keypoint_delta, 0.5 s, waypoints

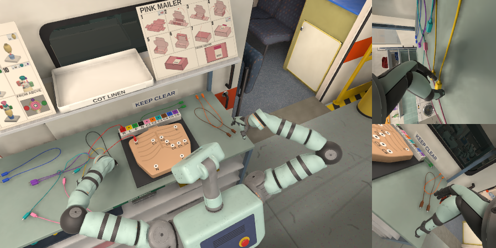R 246 956 761, 0 100 0, -44 0 90, 81, tips 13 -10 103, 18 89 104, 3 90 105. L -499 1084 488, -13 77 -63, 98 0 -21, 16, tips 13 -20 104, 13 -60 105, 5 -36 62. Base. Camera 1096, -1 76 65, 100 2 0

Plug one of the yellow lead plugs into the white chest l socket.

R500500500500500500500500500 L500500501490499500510500496t500494500i500507500m500500500 B499500500
